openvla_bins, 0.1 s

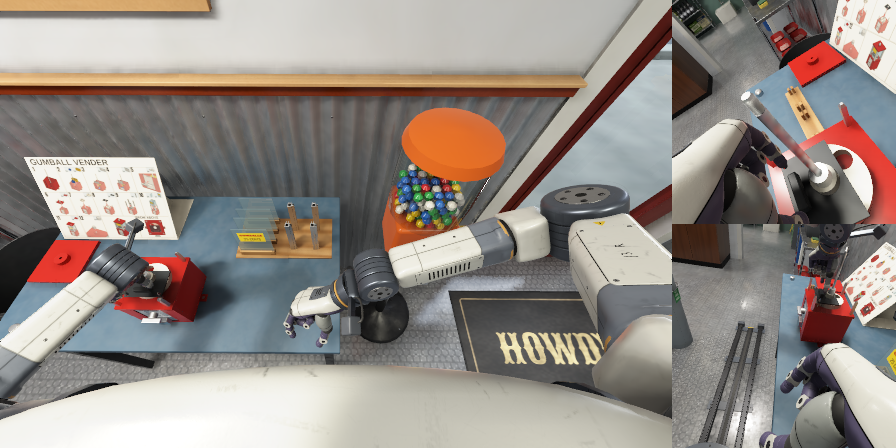R -63 238 569, -14 86 49, -96 -24 14, 28, tips 15 17 125, 15 76 126, 7 43 74, -10 40 66, -21 39 60. L -516 157 695, 0 44 90, 100 -2 1, 32, tips 14 -14 124, 15 -78 125, 7 -44 67, -10 -41 59, -22 -40 53. Base. Head 0 56. Camera 865, 0 -56 -83

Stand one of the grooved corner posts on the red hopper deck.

128 128 128 128 128 128 74 128 128 128 128 128 128 128 128 128 128 128 128 128 128 128 140 129 125 126 134 137 69 128 128 128 128 126 128 128 128 128 128 128 128 128 128 128 128 128 128 128 128
